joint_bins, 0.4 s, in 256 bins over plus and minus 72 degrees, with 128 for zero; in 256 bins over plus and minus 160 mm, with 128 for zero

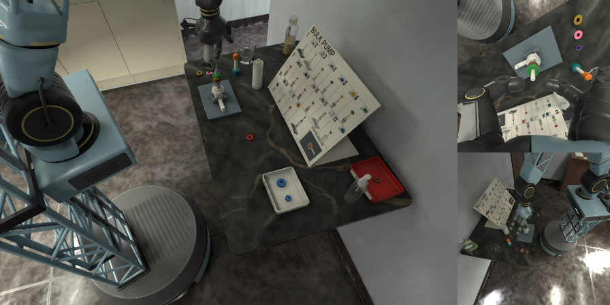R joints -5 26 14 123 -11 32 -16, 570 153 937, 0 0 -100, 73 69 0, 33, tips 0 -29 158, 30 122 159, 0 27 160, -30 125 157. Torso joints 512. Camera 202 -561 1551, 27 48 -83, 84 -54 -4

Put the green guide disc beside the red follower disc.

125 135 125 129 125 120 131 55 128 128 128 128 128 128 128 128 128 128 128 128 128
